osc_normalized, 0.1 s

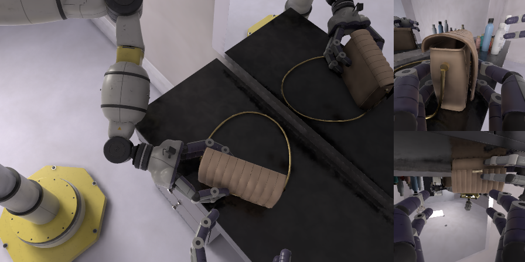R 967 -131 172, 34 92 -18, -94 35 0, 169, tips 29 -98 235, 29 97 235, -29 97 235, -29 -97 235. L 897 65 58, 99 -6 -14, -6 -100 0, 79, tips 29 51 234, 29 -53 234, -29 -58 234, -29 38 234. Camera 863 -272 1018, -7 45 -89, 99 16 0

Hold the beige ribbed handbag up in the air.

[0.000, 0.000, 0.000, 0.000, 0.000, 0.000, -0.69, 0.000, 0.000, 0.000, 0.000, 0.000, 0.000, 0.000, 0.000, 0.000, 0.000, 0.000, 0.000, 0.000, 0.000, 0.000, 0.000, 0.000, 0.000, 0.39, 0.000, -0.022, -0.013, 0.000, 0.022, -0.008, 0.000, 0.022, -0.007, 0.000, -0.023, -0.015]
